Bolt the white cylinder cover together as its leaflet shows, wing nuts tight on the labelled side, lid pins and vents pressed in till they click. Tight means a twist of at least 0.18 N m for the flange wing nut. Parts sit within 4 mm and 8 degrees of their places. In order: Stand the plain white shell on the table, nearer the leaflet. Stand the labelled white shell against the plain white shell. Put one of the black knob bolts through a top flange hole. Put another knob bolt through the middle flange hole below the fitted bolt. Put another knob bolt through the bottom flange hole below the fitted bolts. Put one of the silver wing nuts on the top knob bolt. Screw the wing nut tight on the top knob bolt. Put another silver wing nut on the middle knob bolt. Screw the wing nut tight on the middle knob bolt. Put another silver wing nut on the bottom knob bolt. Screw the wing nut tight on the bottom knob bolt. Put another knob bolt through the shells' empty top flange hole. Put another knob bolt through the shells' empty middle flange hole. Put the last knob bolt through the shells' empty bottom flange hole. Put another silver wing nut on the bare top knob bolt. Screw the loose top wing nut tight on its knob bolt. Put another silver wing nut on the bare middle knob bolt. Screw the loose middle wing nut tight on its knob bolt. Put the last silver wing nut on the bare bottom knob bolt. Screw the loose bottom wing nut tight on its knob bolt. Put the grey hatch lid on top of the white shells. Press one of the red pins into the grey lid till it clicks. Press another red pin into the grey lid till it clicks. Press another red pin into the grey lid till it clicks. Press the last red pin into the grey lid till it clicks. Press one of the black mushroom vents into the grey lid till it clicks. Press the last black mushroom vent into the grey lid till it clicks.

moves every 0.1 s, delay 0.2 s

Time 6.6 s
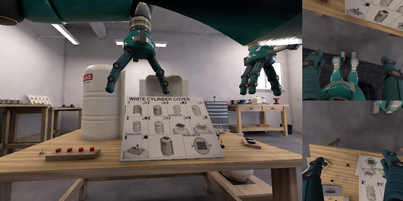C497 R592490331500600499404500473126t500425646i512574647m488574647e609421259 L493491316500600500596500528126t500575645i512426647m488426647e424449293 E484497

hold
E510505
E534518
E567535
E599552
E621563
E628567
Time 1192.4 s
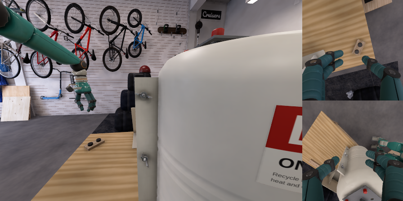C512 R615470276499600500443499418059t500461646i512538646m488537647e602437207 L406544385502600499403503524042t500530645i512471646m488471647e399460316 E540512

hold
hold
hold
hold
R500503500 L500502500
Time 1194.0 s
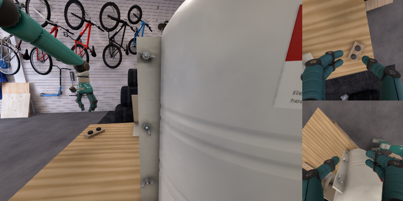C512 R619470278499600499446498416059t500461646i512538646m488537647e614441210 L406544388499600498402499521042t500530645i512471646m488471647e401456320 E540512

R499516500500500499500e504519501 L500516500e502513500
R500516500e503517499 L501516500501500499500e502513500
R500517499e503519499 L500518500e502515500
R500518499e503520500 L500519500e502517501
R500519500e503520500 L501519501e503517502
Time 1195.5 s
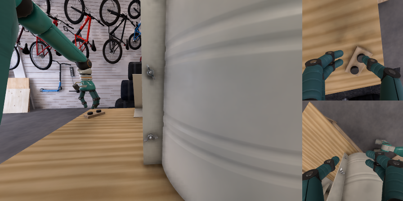C512 R621466280500600500445500416059t500461646i512538646m488537647e621440213 L409540391500600499402500521042t500530645i512471646m488471647e407448324 E540512

L500501499500500500500
hold
hold
E472500
hold
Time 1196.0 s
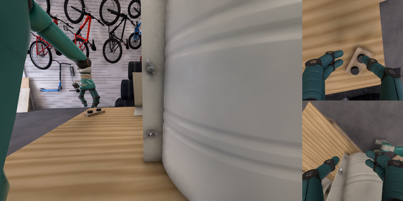C512 R621464280500600500445500416059t500461646i512538646m488537647e621439213 L409539391500600500402500521042t500530645i512471646m488471647e408447324 E540512

hold
hold
hold
hold
L498502502t500498500i500501500m500501500
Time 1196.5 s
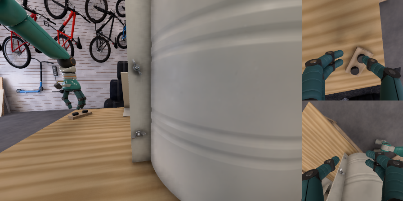C512 R615464291500600500454500411059t500461646i512538646m488537647e622439225 L393539381500600500401500511042t500530645i512471646m488471647e398447314 E535512

L496504504t500495499i500504499m500504499
L493507507t500499500i500501500m500501500
L491510510t500501500
L489511511
L489511511
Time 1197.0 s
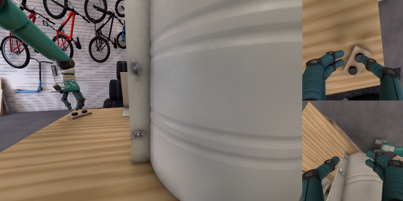C512 R615464291500600500454500411059t500461646i512538646m488537647e622439225 L391541383500600500401500511037t500527645i512473646m488473646e398450315 E534512

L490511510
L492511508
L495511505
L498510503
L499508501
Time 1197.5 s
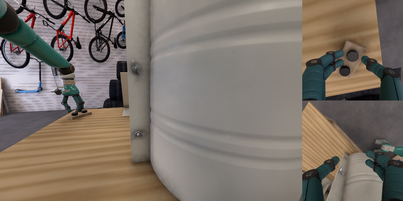C512 R615464291500600500454500411059t500461646i512538646m488537647e622439225 L386548388500600500401500511039t500529645i512473646m488472646e399460320 E534512

L500505500
L500503500
hold
hold
Lt500496500i500504500m500504500
